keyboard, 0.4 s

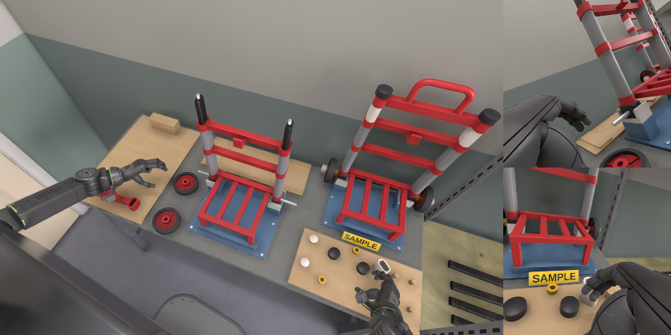R 318 788 154, -22 88 43, 85 -5 53, 54, tips 13 6 104, 20 72 105, 5 72 105, -8 34 56, -18 33 50. L -318 774 491, 63 77 12, -58 56 -60, 60, tips 13 -3 104, 19 -75 105, 5 -76 105, -8 -34 55, -18 -33 50. Base. Camera 890, 0 83 56, 100 0 0

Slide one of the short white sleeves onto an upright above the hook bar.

R> d31 f7 s33 i3 e11 j3
